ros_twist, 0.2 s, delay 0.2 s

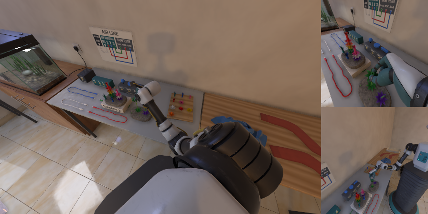R 560 -249 167, 27 46 -85, 86 -50 0, 1, tips 15 35 124, 16 58 125, 7 44 67, -10 42 60, -21 40 54. Base. Head -40 51. Camera 54 -53 705, 48 -40 -78, -64 -77 0

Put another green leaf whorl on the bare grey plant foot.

twist: {linear: {x: 0.001, y: 0.000, z: -0.118}, angular: {x: 0.00, y: 0.00, z: 0.00}}
gripper: {position: 0.000}
thumb: {thumb_x: 0.000, thumb_y: 0.000, thumb_z: 0.000}
index: {index_x: 0.000, index_y: 0.000, index_z: 0.000}
middle: {middle_x: 0.000, middle_y: 0.000, middle_z: 0.000}
ring: {ring_x: 0.000, ring_y: 0.000, ring_z: 0.000}
little: {little_x: 0.000, little_y: 0.000, little_z: 0.000}
cmd_vel: {linear: {x: 0.000, y: 0.000}, angular: {z: 0.00}}
head: {pan: 0.00, tilt: 0.00}
